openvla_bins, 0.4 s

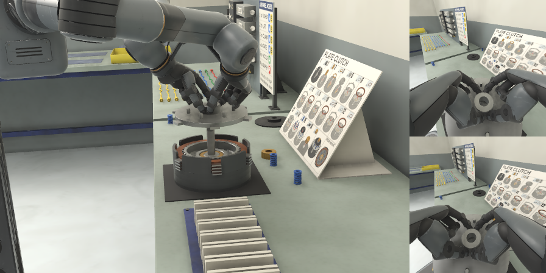R 28 -75 1264, -48 72 50, 62 -13 78, 21, tips 11 21 123, 26 72 125, 6 45 63, -14 42 56. L 3 -77 1276, 56 83 3, -21 18 -96, 21, tips 10 -21 123, 26 -72 125, 6 -45 64, -14 -43 56. Base. Camera 493, -4 -96 -29

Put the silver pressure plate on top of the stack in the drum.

127 132 127 128 127 128 16 128 128 128 128 128 128 128 128 128 128 128 128 128 132 127 127 127 128 17 128 128 128 128 128 128 128 128 128 128 128 128 128 128 128
